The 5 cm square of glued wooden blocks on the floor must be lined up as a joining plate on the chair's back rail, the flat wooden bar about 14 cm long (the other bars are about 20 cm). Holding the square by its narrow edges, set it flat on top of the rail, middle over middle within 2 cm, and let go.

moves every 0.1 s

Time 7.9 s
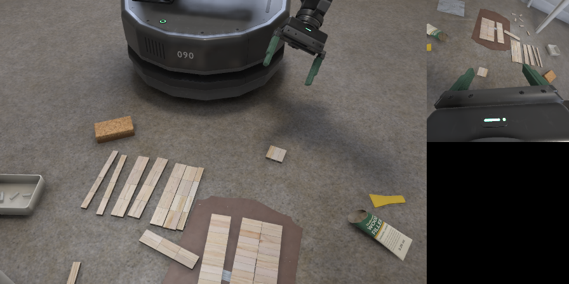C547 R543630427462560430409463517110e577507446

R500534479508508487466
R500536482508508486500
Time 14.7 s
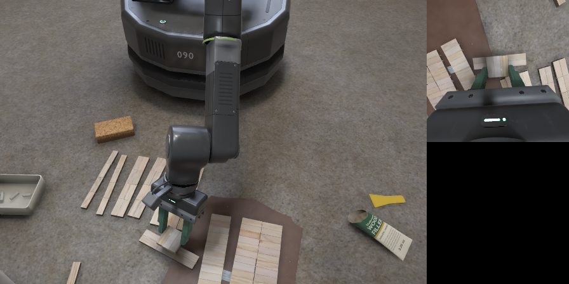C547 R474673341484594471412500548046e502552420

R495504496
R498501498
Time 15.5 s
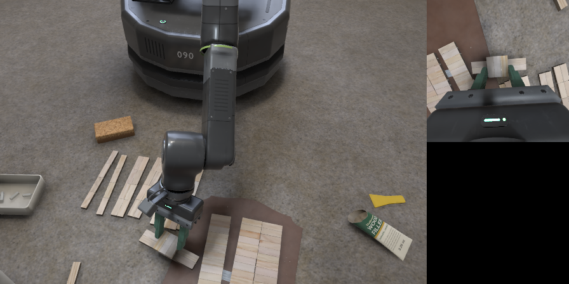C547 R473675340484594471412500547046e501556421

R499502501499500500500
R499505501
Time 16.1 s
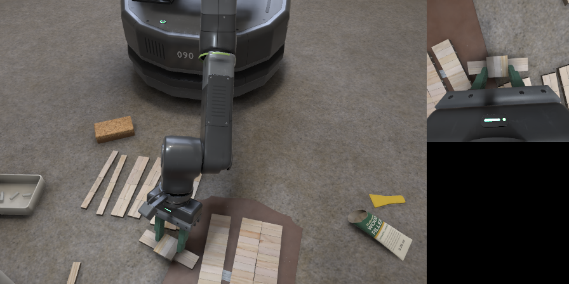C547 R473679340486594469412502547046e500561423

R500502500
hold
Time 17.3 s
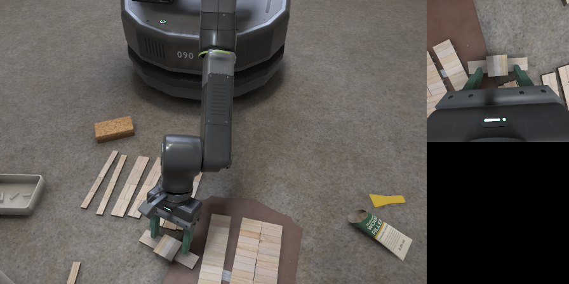C547 R473678340486594469412502547070e500558422

R503478506500500500540
R505472510
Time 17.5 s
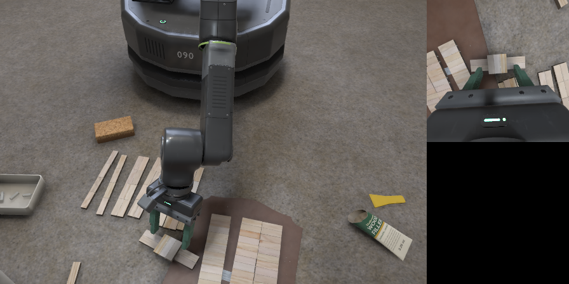C547 R473673342486594469412502547070e501550420

R507470515
R509469519
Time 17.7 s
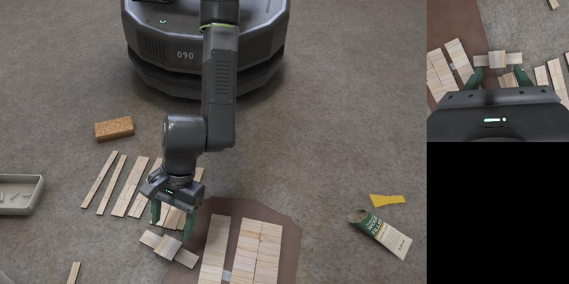C547 R475667345486594469412502547070e501540418

R510469522
R510473522
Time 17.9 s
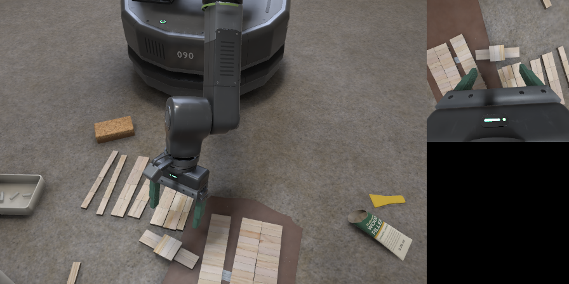C547 R477660349486594469412502547107e502529417

R509478519
R506485514
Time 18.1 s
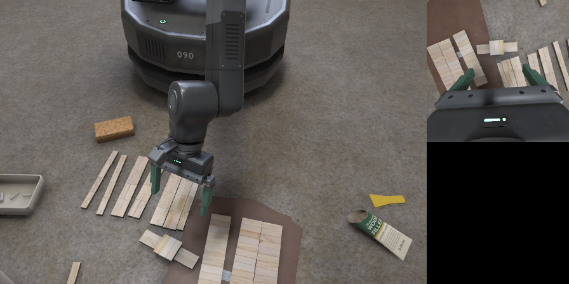C547 R479655354486594469412502547110e503522417

R503491508
R501497504
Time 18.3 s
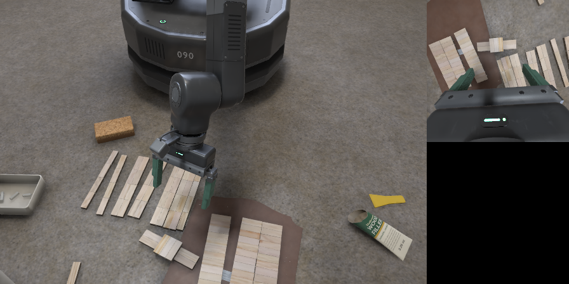C547 R480653355486594469411502546110e503519417

hold
hold
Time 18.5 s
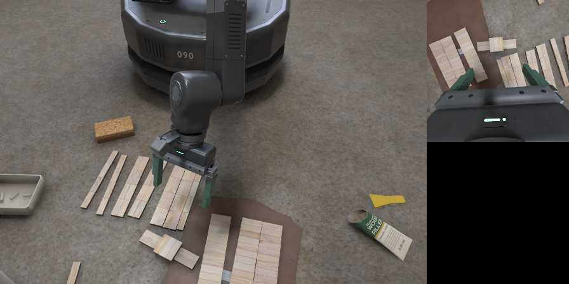C547 R480653356486594469412502547110e503518417

hold
hold
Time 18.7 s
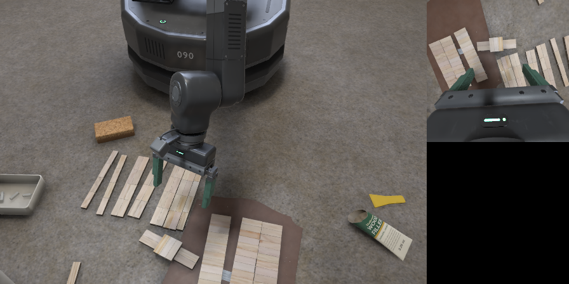C547 R480653356486594469412502547110e503518417

hold
hold
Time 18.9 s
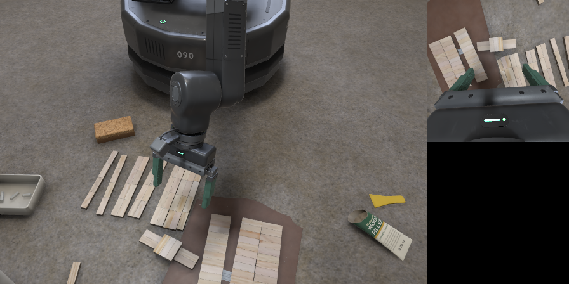C547 R480653356486594469412502547110e503518417

hold
hold
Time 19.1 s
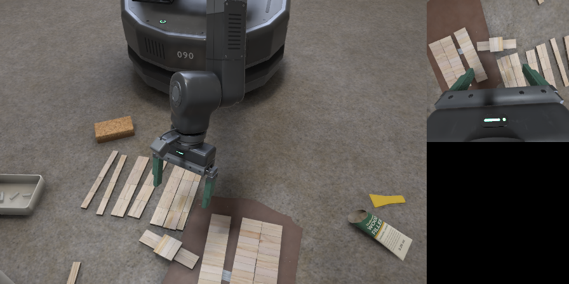C547 R480653356486594469412502547110e503518417

done
